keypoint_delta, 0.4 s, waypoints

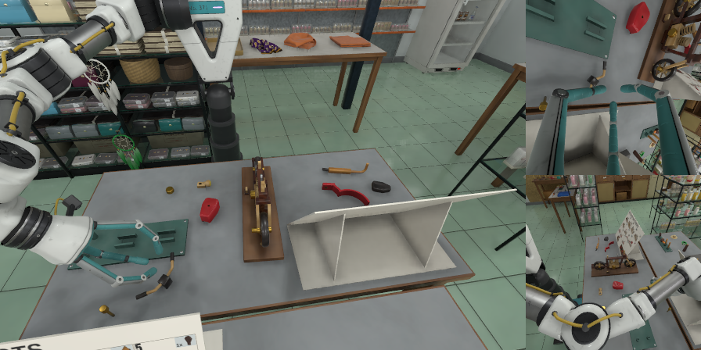R -241 484 234, 50 85 18, 86 -47 -17, 32, tips 0 -22 199, 20 11 200, -19 11 199. Base. Camera 1411, 0 69 72, 100 0 0

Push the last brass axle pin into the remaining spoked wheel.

R467480476395514431400558456i500500500m500500500 B500500500
